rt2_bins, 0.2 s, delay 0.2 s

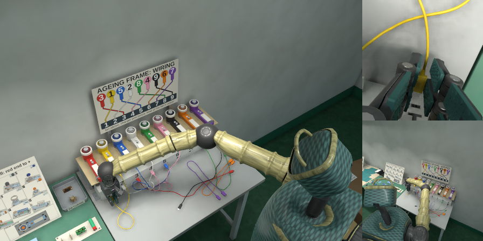R 849 256 52, 1 1 -100, 21 98 1, 15. Camera -10 711 1464, 49 -54 -68, -73 -68 2

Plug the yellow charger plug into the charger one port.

0 133 129 128 127 131 128 255
